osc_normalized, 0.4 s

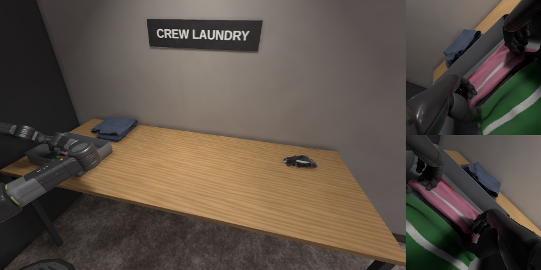R 577 -36 38, 4 1 -100, 98 18 4, 26, tips 15 26 124, 21 68 125, 4 68 125, -12 68 121, -28 70 109. L 571 142 39, 4 0 -100, -99 13 -4, 26, tips 14 -26 124, 21 -68 125, 4 -67 125, -12 -68 122, -28 -70 109. Base. Camera -70 -992 733, 83 26 -50, 31 -95 2

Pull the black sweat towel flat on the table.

[-0.031, -0.002, 0.245, 0.003, -0.018, 0.001, 0.30, -0.001, -0.016, 0.000, 0.000, 0.014, -0.001, 0.000, 0.016, 0.000, 0.000, 0.013, 0.000, 0.000, 0.013, 0.000, -0.030, -0.003, 0.241, -0.008, -0.023, 0.000, 0.28, 0.005, 0.022, 0.000, 0.000, -0.019, 0.000, 0.000, -0.019, 0.000, 0.000, -0.019, 0.000, 0.000, -0.016, 0.000, 0.000, 0.000, 0.000]
